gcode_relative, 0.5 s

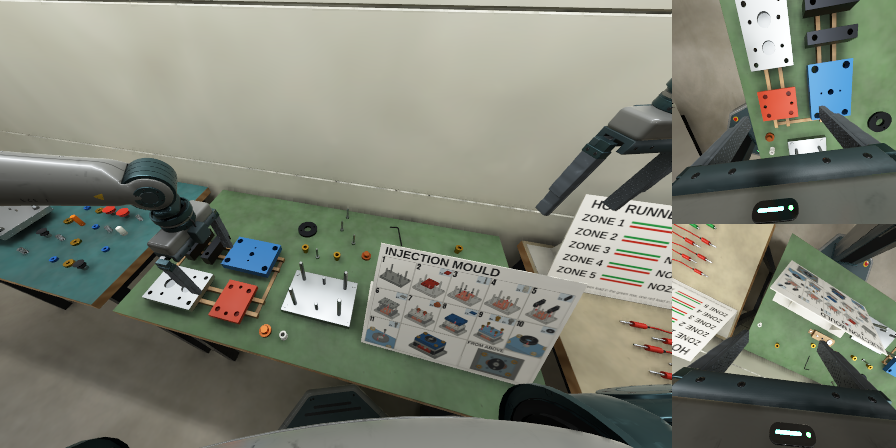R 392 -490 1263, 0 0 -100, 0 100 0, 128. L 470 278 1048, 0 0 -100, 94 -33 0, 128. Base. Camera 133 -8 1546, 67 -7 -74, -10 -100 0

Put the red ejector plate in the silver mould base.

T2 G91 G1 X-18.2 Y-0.7 Z-98.0
